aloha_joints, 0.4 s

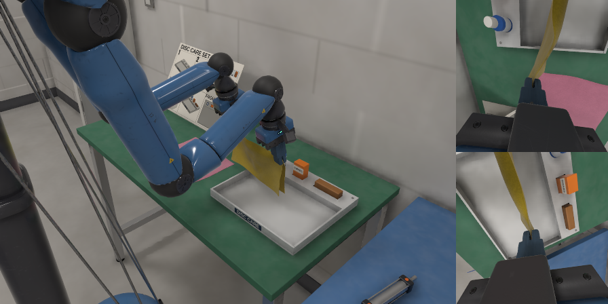R joints -10 13 102 -3 -100 -79, 548 -144 180, 25 -1 -97, 97 -2 25, 3. L joints -18 16 97 -4 -99 -74, 554 76 179, 25 -1 -97, -97 3 -25, 3. Torso joints 780. Base. Camera -71 -812 766, 47 71 -53, 83 -56 -1
[-0.319, 0.274, 1.700, -0.071, -1.731, -1.300, 0.03, -0.176, 0.218, 1.780, -0.054, -1.751, -1.387, 0.03, 0.780, 0.000, 0.000, 0.000]

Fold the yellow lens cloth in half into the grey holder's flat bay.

[-0.347, 0.310, 1.646, -0.083, -1.720, -1.248, 0.05, -0.131, 0.249, 1.735, -0.035, -1.736, -1.452, 0.06, 0.780, 0.000, 0.000, 0.000]
